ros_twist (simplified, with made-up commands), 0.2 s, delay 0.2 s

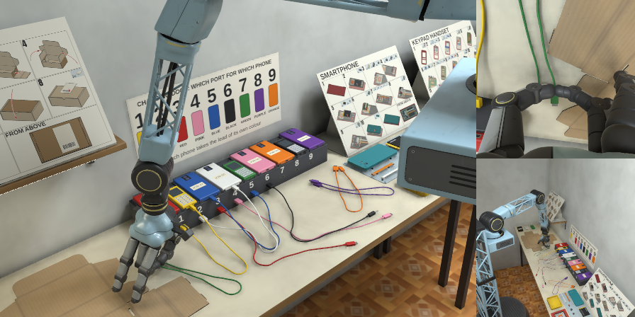R 748 186 24, 11 5 -99, -2 100 5, 0, tips 0 -12 158, 30 110 168, 0 7 161, -30 109 169. Base. Camera 17 808 822, 52 -71 -48, -83 -55 -8

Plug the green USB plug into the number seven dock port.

twist: {linear: {x: 0.000, y: 0.000, z: 0.007}, angular: {x: 0.00, y: 0.00, z: 0.00}}
gripper: {position: 0.000}
thumb: {thumb_x: 0.000, thumb_y: 0.000, thumb_z: 0.000}
index: {index_x: 0.000, index_y: 0.025, index_z: -0.015}
middle: {middle_x: 0.000, middle_y: 0.000, middle_z: 0.000}
ring: {ring_x: 0.000, ring_y: 0.020, ring_z: -0.015}
cmd_vel: {linear: {x: 0.000, y: 0.000}, angular: {z: 0.00}}
